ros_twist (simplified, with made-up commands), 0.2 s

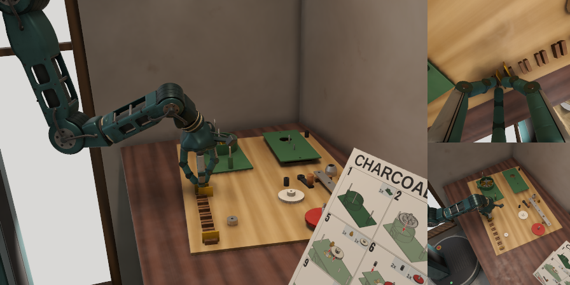R 439 -75 47, 0 0 -100, -92 -39 1, 12, tips 0 -14 152, 13 7 152, -13 7 153. Base. Camera 241 -1107 562, 21 91 -37, 97 -25 -5

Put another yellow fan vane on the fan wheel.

twist: {linear: {x: 0.001, y: 0.000, z: -0.017}, angular: {x: 0.00, y: 0.00, z: 0.00}}
gripper: {position: 0.012}
thumb: {thumb_x: 0.000, thumb_y: 0.000, thumb_z: 0.000}
index: {index_x: 0.000, index_y: 0.000, index_z: 0.000}
middle: {middle_x: 0.000, middle_y: 0.000, middle_z: 0.000}
cmd_vel: {linear: {x: 0.000, y: 0.000}, angular: {z: 0.00}}
